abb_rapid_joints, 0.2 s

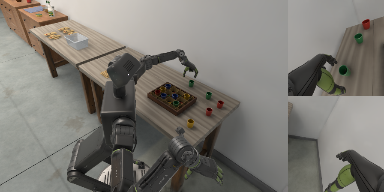R joints -13 86 58 115 91 -98 22, 349 -430 292, 0 0 -100, 100 0 0, 96, tips 15 -12 123, 21 106 124, 4 106 125, -13 107 122, -28 104 102. L joints 82 66 -74 49 98 -61 -26, 561 582 102, 0 -1 -100, -100 9 0, 77, tips 15 -1 125, 24 -93 125, 6 -93 126, -10 -40 66, -21 -39 59. Torso joints 336. Base. Camera 111 -837 1012, 3 79 -62, 100 -5 0
T_ROB_R: MoveAbsJ [-13.0,86.2,58.0,115.3,91.2,-98.2,22.3], vmax, fine, tool0;
T_ROB_R: g_MoveTo 96.0;
T_ROB_R: Set_thumb [15.0,-12.0,123.1];
T_ROB_R: Set_index [21.1,105.6,124.2];
T_ROB_R: Set_middle [3.9,106.3,125.3];
T_ROB_R: Set_ring [-12.5,106.7,121.6];
T_ROB_R: Set_little [-28.1,104.4,102.2];
T_ROB_L: MoveAbsJ [81.8,66.1,-74.1,49.4,97.8,-60.6,-26.2], vmax, fine, tool0;
T_ROB_L: g_MoveTo 77.1;
T_ROB_L: Set_thumb [15.0,-0.7,124.8];
T_ROB_L: Set_index [23.7,-92.7,125.3];
T_ROB_L: Set_middle [6.4,-92.9,125.6];
T_ROB_L: Set_ring [-9.8,-39.8,65.6];
T_ROB_L: Set_little [-21.2,-38.9,59.3];
Set_torso [336.5];
Set_base [0.0,0.0,0.0];

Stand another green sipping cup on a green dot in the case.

T_ROB_L: MoveAbsJ [80.8,65.7,-73.7,47.7,98.4,-59.9,-27.6], vmax, fine, tool0;
T_ROB_L: g_MoveTo 77.5;
T_ROB_L: Set_thumb [14.7,-0.1,124.6];
T_ROB_L: Set_index [23.8,-93.1,125.5];
T_ROB_L: Set_middle [6.4,-93.1,125.8];
T_ROB_L: Set_ring [-10.0,-39.7,65.3];
T_ROB_L: Set_little [-20.9,-39.0,59.3];
Set_base [-0.1,0.1,0.0];
